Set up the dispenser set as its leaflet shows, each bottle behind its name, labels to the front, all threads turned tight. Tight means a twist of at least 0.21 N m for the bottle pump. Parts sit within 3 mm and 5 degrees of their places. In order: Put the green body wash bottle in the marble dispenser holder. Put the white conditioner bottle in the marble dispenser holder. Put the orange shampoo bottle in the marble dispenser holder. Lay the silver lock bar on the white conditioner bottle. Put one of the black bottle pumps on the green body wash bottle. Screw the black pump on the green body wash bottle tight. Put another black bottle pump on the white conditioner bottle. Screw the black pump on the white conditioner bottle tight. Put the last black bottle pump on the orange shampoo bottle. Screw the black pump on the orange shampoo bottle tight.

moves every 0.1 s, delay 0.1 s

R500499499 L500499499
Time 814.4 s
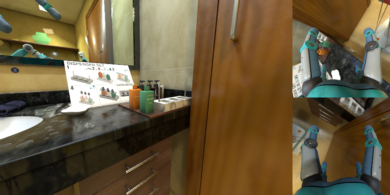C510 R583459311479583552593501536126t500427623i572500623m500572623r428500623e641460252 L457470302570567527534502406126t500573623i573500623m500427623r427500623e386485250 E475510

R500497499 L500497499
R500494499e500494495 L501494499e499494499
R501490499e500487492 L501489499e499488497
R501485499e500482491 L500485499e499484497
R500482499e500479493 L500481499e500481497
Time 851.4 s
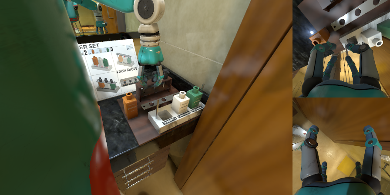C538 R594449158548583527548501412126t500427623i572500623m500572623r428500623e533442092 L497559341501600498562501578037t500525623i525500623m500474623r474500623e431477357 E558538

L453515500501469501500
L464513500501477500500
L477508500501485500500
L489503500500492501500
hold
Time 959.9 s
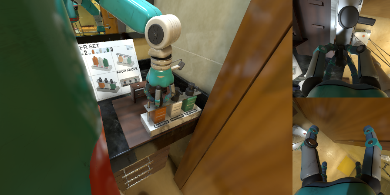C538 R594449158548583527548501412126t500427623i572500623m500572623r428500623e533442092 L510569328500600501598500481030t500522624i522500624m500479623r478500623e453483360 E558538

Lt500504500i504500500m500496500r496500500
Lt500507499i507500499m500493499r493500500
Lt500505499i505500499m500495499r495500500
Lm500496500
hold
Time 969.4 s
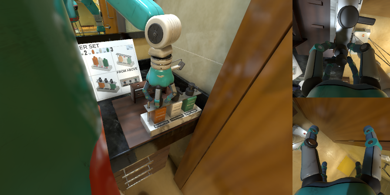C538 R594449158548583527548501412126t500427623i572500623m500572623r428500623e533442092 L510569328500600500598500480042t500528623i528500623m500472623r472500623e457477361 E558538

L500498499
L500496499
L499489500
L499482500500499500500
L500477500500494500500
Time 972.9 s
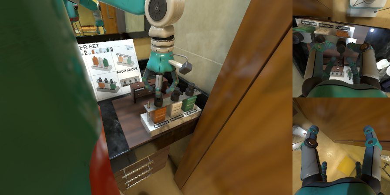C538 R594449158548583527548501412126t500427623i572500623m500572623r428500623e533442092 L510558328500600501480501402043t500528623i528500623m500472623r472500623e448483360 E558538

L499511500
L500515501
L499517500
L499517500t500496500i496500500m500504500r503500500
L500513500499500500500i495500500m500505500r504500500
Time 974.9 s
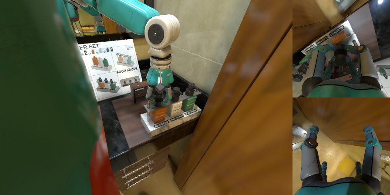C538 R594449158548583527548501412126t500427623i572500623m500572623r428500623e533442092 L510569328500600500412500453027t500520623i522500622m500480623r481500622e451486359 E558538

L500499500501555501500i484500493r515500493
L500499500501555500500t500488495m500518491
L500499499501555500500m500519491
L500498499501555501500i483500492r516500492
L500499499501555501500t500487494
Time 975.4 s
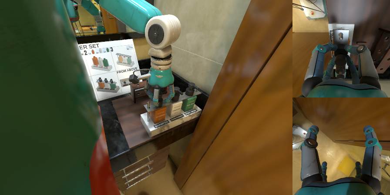C538 R594449158548583527548501412126t500427623i572500623m500572623r428500623e533442092 L510569328500600500413500550026t500520623i521500622m500480623r481500622e454483360 E558538

L500499499500555500500m499520490r517500492
L500499499500555500500i482500492m499520490e506491501
L500499499501555500500r517500491
L498499500501553501500t500485493i482500491m499522489r519500490
L499499499501545500500i481500491m499522489
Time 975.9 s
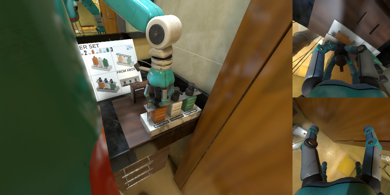C538 R594449158548583527548501412126t500427623i572500623m500572623r428500623e533442092 L510569328500600500495500600026t500520623i521500622m500480623r481500622e457479360 E558538

L499499499501536500500m499522489
L499498499500527500500
L499498499500520500500
L499498499500514500500m499521489
L500498499500510500500m499521489
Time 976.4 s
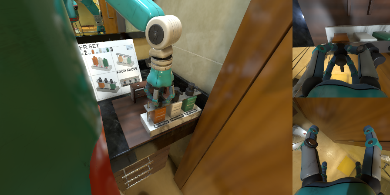C538 R594449158548583527548501412126t500427623i572500623m500572623r428500623e533442092 L510569328500600500540500592026t500520623i521500622m500480623r481500622e457477360 E558538

Lm499521489
Lm499521489r518500491
Lm498521489
Lm498521489
Lm498521489
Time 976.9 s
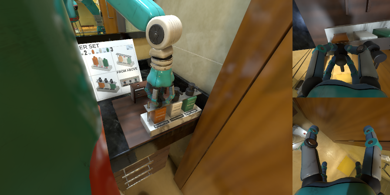C538 R594449158548583527548501412126t500427623i572500623m500572623r428500623e533442092 L510569328500600500543500590026t500520623i521500622m500480623r481500622e458477360 E558538

Lm498521489
L499498499500502500500m498521489
L499498499500504500500m498521489
L499498499500505500500m498521489
L499498499500505500500m498521489
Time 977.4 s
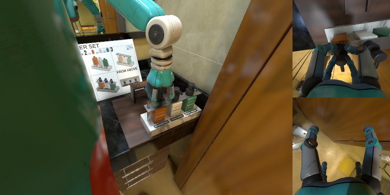C538 R594449158548583527548501412126t500427623i572500623m500572623r428500623e533442092 L510569328500600500546500589026t500520623i521500622m500480623r481500622e458477360 E558538

L500498499500504500500m498521489
Lm498521489
Lm498521488
Lm498521488
Li480501490m498521489
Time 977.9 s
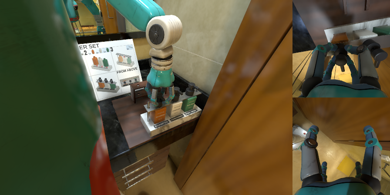C538 R594449158548583527548501412126t500427623i572500623m500572623r428500623e533442092 L510569328500600500548500588026t500520623i522500622m500480623r481500622e458477360 E558538

Lt500492497i490500496m499511495r509500496
Lt500499500i499500500m500500501r501500500
Lt500501500i501500500m500499500r499500500
L499499500t500502500i502500500m500497500r497500500
Lt500503499i503500499m500497499r496500499
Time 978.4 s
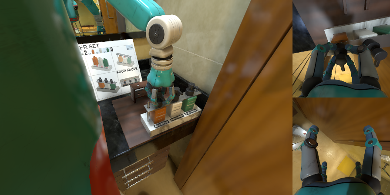C538 R594449158548583527548501412126t500427623i572500623m500572623r428500623e533442092 L511569328500600500549500587031t500523624i524500623m500478623r479500623e458477361 E558538

Lt500506499i506500500m500493500r493500500
hold
Li502500500
Lt500501500r497500500
hold
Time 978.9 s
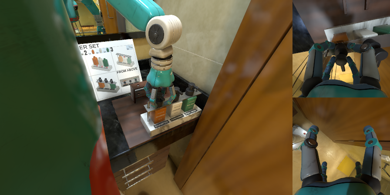C538 R594449158548583527548501412126t500427623i572500623m500572623r428500623e533442092 L510569328500600500549500587043t500529623i529500623m500472623r473500623e458477361 E558538

Lr499500500
hold
hold
L500493499
L500487500
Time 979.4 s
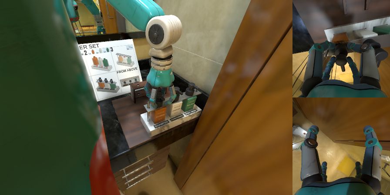C538 R594449158548583527548501412126t500427623i572500623m500572623r428500623e533442092 L510567328500600500549500587044t500529623i528500623m500472623r472500623e458477361 E558538

L503478502501500498500
L506471505503500496500
L512466510506500493500
L519465515509500490500t500505500i505500500m500495500r495500500
L525467520511500486500t500511500i511500500m500489500r489500500
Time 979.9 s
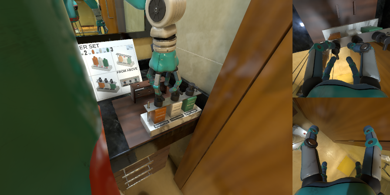C538 R594449158548583527548501412126t500427623i572500623m500572623r428500623e533442092 L516553333510599508549488587045t500530623i529500623m500471623r471500623e454469361 E558538

L528470524513500484500e496486499
L530472525514500483500
L531473525514500483500
L531473525514500483500
L531473526514500483500m500499500
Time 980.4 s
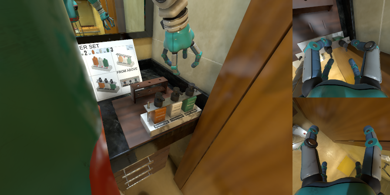C538 R594449158548583527548501412126t500427623i572500623m500572623r428500623e533442092 L533539347538587532540453579065t500540623i539500623m500461623r461500623e453465360 E558538

L531474526514500483500
L530475524513500484500
L527476522512500485500
L523480519511500487500
L516485514508500490500
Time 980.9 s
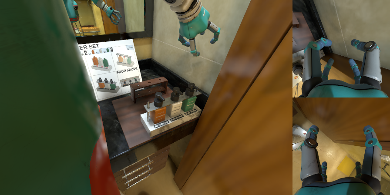C538 R594449158548583527548501412126t500427623i572500623m500572623r428500623e533442092 L549526360560563550523427565066t500540623i539500623m500460623r461500623e455467360 E558538

L510490509505500494500
L504495504
L501498501
hold
hold
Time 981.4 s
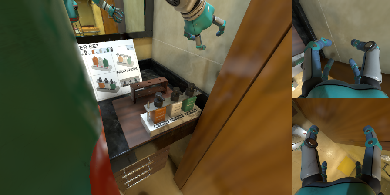C538 R594449158548583527548501412126t500427623i572500623m500572623r428500623e533442092 L552524362563558552519423561066t500540623i539500623m500460623r461500623e455467361 E558538

hold
hold
hold
hold
hold
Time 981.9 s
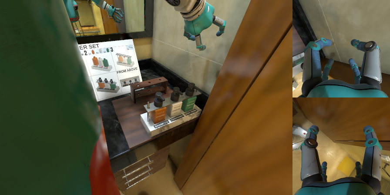C538 R594449158548583527548501412126t500427623i572500623m500572623r428500623e533442092 L552524362563558552519424561066t500540623i539500623m500460623r461500623e455467361 E558538

hold
hold
hold
hold
hold
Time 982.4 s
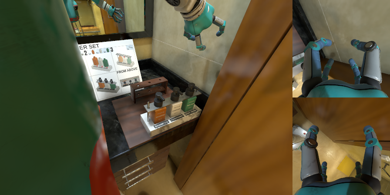C538 R594449158548583527548501412126t500427623i572500623m500572623r428500623e533442092 L552524362563558552519424562066t500540623i539500623m500460623r461500623e455467361 E558538

hold
hold
hold
hold
hold
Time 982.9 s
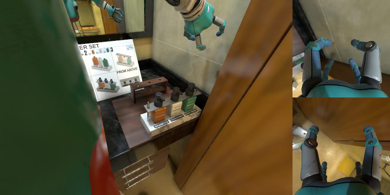C538 R594449158548583527548501412126t500427623i572500623m500572623r428500623e533442092 L552524362563558552519424561066t500540623i539500623m500460623r461500623e455467361 E558538

done
